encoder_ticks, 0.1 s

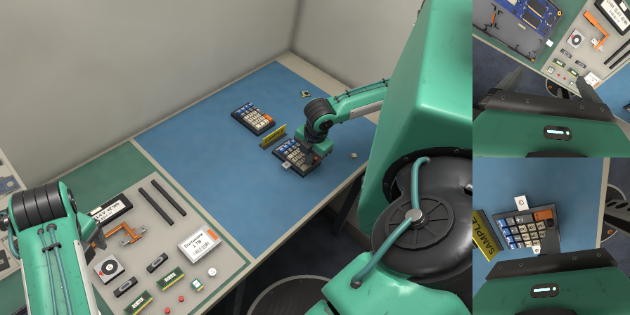R joints -24 46 -23 122 25 -83 154, 252 -330 45, -4 -8 -100, -91 41 0, 0. L joints 46 49 -52 102 64 -97 42, 561 310 255, 0 0 -100, 0 -100 0, 110. Torso joints 870. Base. Camera 215 486 943, 21 -62 -76, -92 -39 6
1778,2575,1782,3439,2333,1105,3795,0,2569,2610,1455,3214,2776,945,2527,110,870,0,0,2048

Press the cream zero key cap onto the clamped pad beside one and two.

1773,2592,1782,3459,2339,1101,3776,0,2568,2613,1456,3219,2776,944,2529,110,870,0,0,2048
